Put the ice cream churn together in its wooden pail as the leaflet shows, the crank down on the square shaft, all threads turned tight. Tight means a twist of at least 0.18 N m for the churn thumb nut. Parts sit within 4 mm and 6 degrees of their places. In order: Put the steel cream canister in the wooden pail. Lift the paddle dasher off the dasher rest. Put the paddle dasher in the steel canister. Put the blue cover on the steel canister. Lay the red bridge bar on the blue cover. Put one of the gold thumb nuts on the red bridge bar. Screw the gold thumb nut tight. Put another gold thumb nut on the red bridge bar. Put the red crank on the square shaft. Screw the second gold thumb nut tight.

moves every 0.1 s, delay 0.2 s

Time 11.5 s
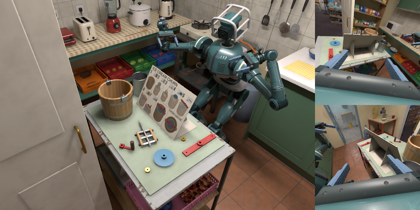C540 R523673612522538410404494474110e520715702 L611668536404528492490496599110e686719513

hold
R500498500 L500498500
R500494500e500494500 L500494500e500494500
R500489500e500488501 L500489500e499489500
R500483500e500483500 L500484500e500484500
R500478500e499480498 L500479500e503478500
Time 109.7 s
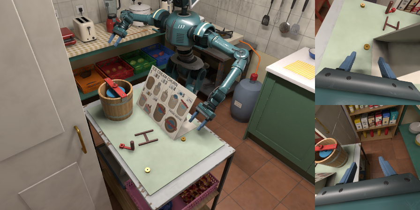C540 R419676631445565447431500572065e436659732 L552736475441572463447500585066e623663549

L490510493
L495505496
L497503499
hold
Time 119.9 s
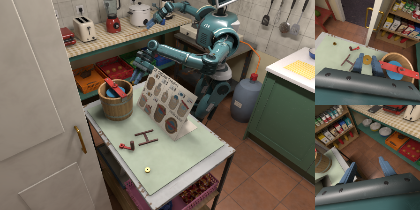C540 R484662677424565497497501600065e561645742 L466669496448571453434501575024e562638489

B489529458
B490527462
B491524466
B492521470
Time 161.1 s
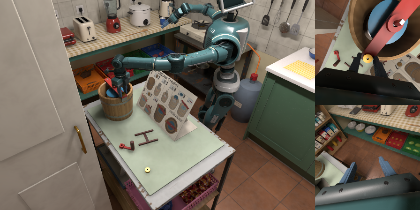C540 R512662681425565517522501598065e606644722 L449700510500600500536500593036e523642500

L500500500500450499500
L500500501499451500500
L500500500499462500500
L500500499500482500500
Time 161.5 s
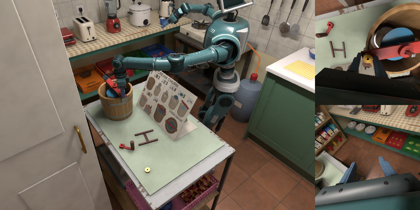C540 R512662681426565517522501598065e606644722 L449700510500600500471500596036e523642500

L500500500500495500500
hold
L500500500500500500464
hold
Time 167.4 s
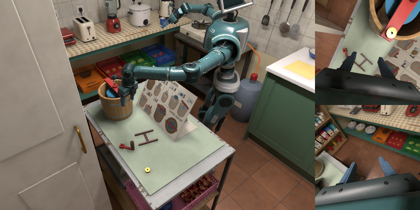C540 R512662681426565516522501598065e606645722 L458699488486599509557501582064e539643478

L511512471502483505500
L511512471502483506500
L511512471502483506500
L511511471502483506500
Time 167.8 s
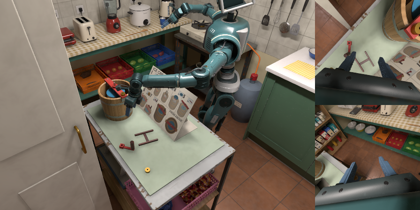C540 R512662681426565517522501598065e606645722 L463705476476597508533501594067e549645469

L510511471501483506500
L511512470501482506500
L511512471500483506500
L511512470500483506500
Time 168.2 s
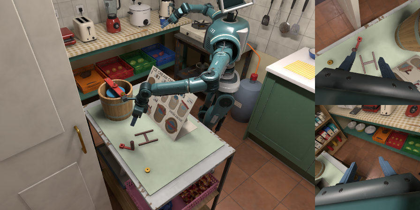C540 R512662681426565517522501598065e606645722 L468710463465594502508501600067e560645464

L511512470500483505500
L512512469499483505500
L512512470498483506500
L512512470498482506500
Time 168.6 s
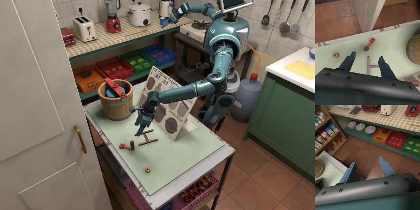C540 R512662681426565517522501598065e606645722 L474716448457590490478500598067e569645460

L512512469498482506500
L512511469498483505500
L513511469497483505500
L513512469496483505500
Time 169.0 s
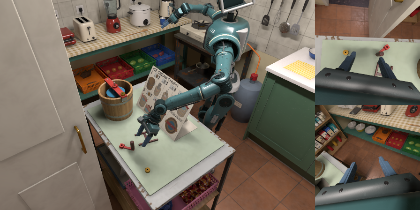C540 R512662681426565517522501598065e606645722 L479720434454585475453500588067e572645459

L513513470496483505500
L512514472496482505500
L511517475496482504500
L509521481496482503500
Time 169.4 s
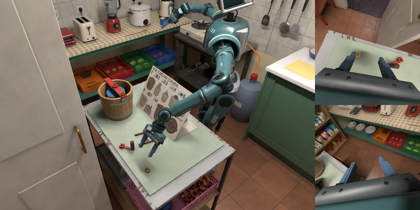C540 R512662681425565517522501598065e606645722 L485726421456579458432500573067e572645459

L506523486496483504500
L505523491496485503500
L504520495496488502500e482509507
L502514498497492502500e486506506
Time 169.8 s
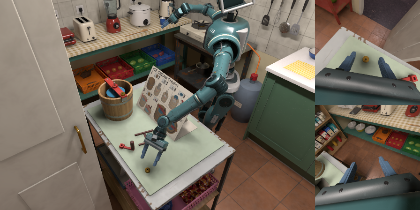C540 R512662681426565517522501598065e606645722 L488735414464574444416500554067e565650461

L500507500499495501500
L501505500500497500500
L500503500
hold
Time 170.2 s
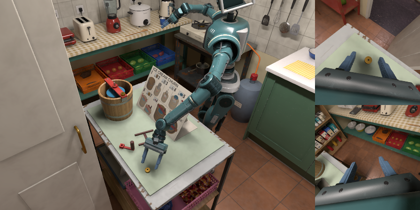C540 R512662681426565517522501598065e606645722 L489740414468572439412500547067e561652463

L501500500500499500500
hold
hold
hold
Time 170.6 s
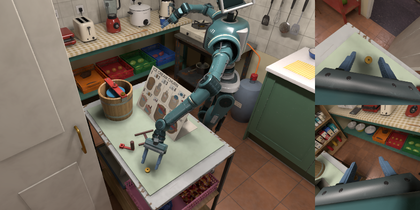C540 R512662681426565517522501598065e606645722 L489740414468572439411500546067e561652464

L499500502
L497501504499500500495
L496505505
L496510503499501500488
L496514499
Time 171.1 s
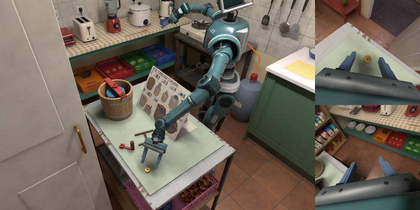C540 R512662681425565517522501598065e606645722 L488740415468572438411500546067e560652464

L497517496500500500482
L498516495
L498513496500500500484
L499508497
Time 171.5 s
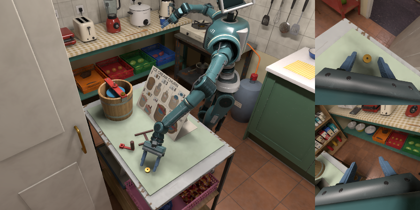C540 R512662681426565517522501598065e606645722 L486746414468571438412501547059e556656466

L500505498
hold
hold
hold
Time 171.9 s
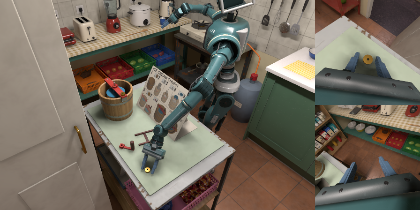C540 R512662681425565517522501598065e606645722 L486749413467571438412500547047e554659469

L500501500500500500460
L500501500500500500460
L500501500501500500460
L499501500501500500463
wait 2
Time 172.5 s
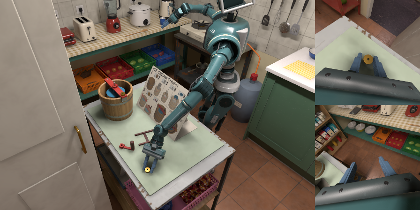C540 R512662681425565517522501598065e606645722 L486749413468571438412501547028e554659469

hold
hold
L500497500
L500492501
L499483503499501500500
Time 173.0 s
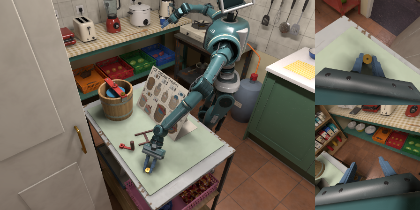C540 R512662681426565517522501598065e606645722 L486749413468571438412500547025e553659469

L499477508499502500500
L499472517500505500500
L498470527500508501500
L498470537500511501500
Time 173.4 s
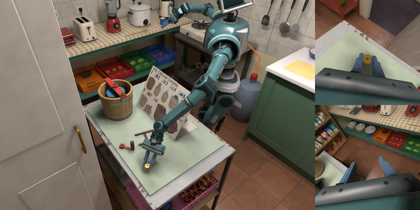C540 R512662681426565517522500598065e606645722 L486740417465571439413501550025e560653464

L498471544500513500500
L498472546500513500500
L497473547500513500500
L498473547500514500500
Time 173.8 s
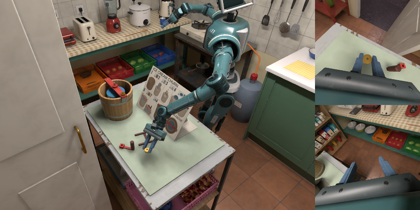C540 R512662681426565517522500598065e606645722 L485729433456571445422500563025e568647460

L498472548500514500500
L499473548500514500500
L499473548500514500500
L498473547500513500500
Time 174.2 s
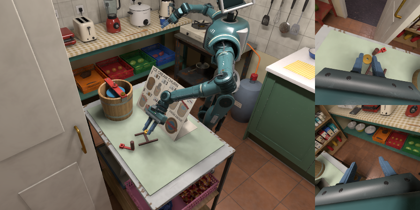C540 R512662681426565517522500598065e606645722 L484717454446571455437500577025e576644458

L498473548500513500500
L499474548500513500500
L500473547500513500500
L499473547500514500500
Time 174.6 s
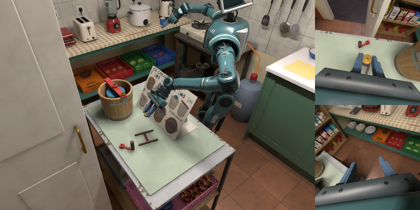C540 R512662681426565517522500598065e606645722 L483705475438571467453501588025e578643458

L499473548500514500500
L500474548500513499500
L500473548500513499500
L499473548500514500500
